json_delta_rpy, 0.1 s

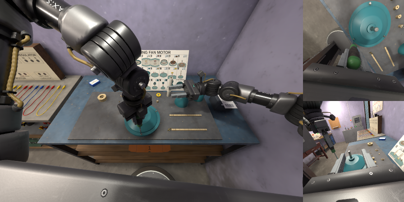R 509 -62 217, -18 98 -6, 98 19 0, 50. L 334 82 217, 0 0 -100, 73 -68 0, 29. Base. Head 6 50. Camera 127 7 587, 64 6 -77, 10 -100 0

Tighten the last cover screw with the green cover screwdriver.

{"left": {"position": {"x": -0.1, "y": -0.1, "z": -1.1}, "rotation": {"roll": 0.0, "pitch": 0.0, "yaw": 12.2}, "grip": 0.00}}
